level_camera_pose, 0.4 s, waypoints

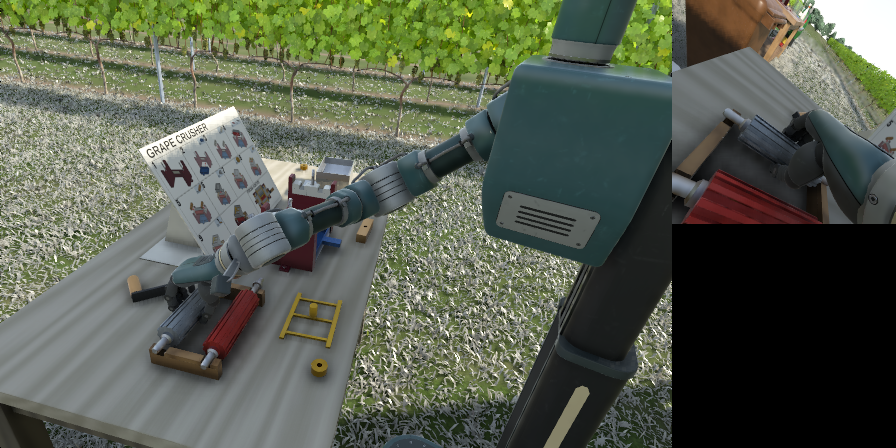R -221 516 563, -15 99 4, -96 -16 22, 32, tips 16 23 124, 21 70 125, 4 70 125, -12 71 121, -28 71 109. Base. Camera 1325, 4 48 88, 100 -8 0
R445629391485599504404484522032t500500500i500500500m500500500r500500500l500500500 B500500500

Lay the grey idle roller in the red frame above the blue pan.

R448611398481598505404481522017t502537486i499481494m501489497r500495499l500498500
